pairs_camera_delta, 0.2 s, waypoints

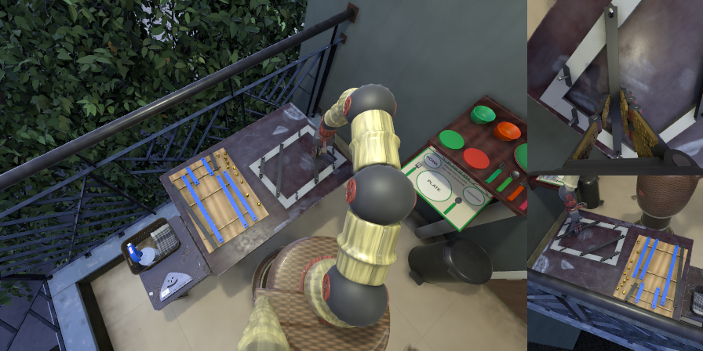R 287 -114 1185, 0 43 90, -99 -9 5, 20. Base. Camera 1682, 0 -42 -91

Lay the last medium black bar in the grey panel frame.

position x=+1 y=+2 z=+5 rotation rx=-0.1 ry=+0.0 rz=+0.0 grip=+10 | base forward=+0 left=+0 turn_left=+0.0
